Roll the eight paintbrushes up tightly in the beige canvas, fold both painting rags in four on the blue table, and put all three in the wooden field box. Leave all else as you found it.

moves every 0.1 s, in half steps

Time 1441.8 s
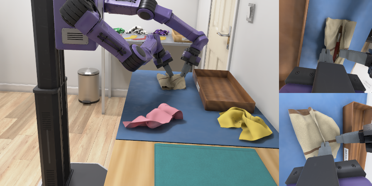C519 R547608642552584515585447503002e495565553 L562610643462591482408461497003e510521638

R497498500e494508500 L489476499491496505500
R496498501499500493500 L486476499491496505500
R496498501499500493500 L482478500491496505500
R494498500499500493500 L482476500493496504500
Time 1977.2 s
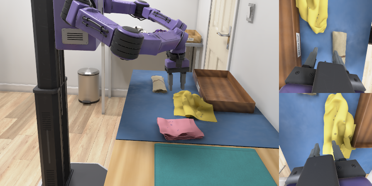C519 R542599555506600504598493518048e490538486 L547597614496596472403502522052e501527699

R485496415496466501500e452484454 L510518423509518495500
R487498421496464501500e455486460 L508520424509518495500
R489502430496464501500e458492467 L508522424510518494500
R490504440496466501503 L508524424510520494500
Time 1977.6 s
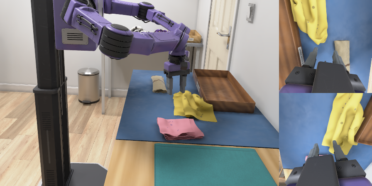C519 R541599542505600503592494538051e482536479 L549600601496597478406503533052e508528685

R492508454497468503500 L508526430512522495500
R497508466497472503500 L506526439512522495500
R497508479497480503500 L504522456509518495500
R498506489497486500500 L502516475506512495500
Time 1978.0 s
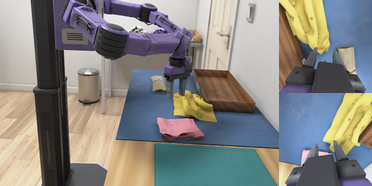C519 R540600536504600502586496551051e479535476 L550604592496599484410503543052e511530671

hold
L499504498502504499500
R500500500
L500500500
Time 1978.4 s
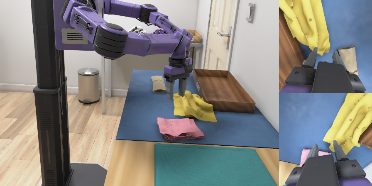C519 R540600536504600502584496554051e478535476 L550605591496599486412503546052e512530669

hold
hold
R500500500500498500500 L500500500502502499500
R500500500500494500500 L500500500502508499497
R500506500498488501500 L500504503503516497500e500508494
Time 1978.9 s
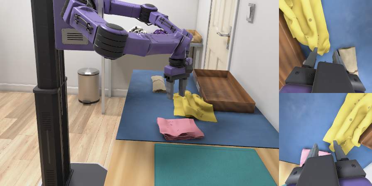C519 R540601536504600502583496555051e478535476 L550605590497599487412503548051e512530668

R500512500498484501500 L501508504505522496500
R503520500498482501500 L501514507506524495500
R504526499498480501500 L502518511506526495500
R504534499498480501500 L502524511507526496500
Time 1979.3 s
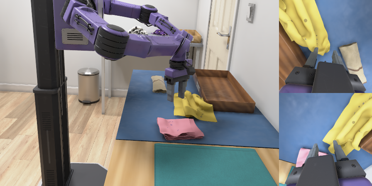C519 R540603536503600501579497562051e479536477 L550607591497599489418504558049e512531668

R504540499500480500500 L502528511507528496496
R504546499500480500500 L502532511509528495500
R506548498500480500497e502524509 L502534511508528493500e496522493
R504550499498480501500e501528510 L501536510506528495500
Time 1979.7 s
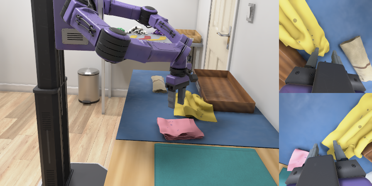C519 R541610535502600501571498571051e480539478 L551612593498600494429503570045e511533666

R503548500498480501500 L501538507506526495500
R501542502500484500500 L500534506505522496500
R502530499500488500500 L500524503505514496497
R500518500 L498514501503508497500
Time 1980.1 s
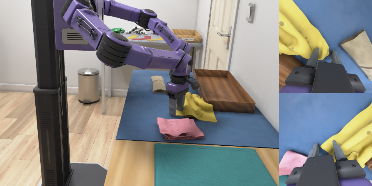C519 R542618535501600501562498579048e480542480 L551618595501600498441502580042e511537665

L500506500
hold
hold
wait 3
R499502498500500500496 L500500500500500500495
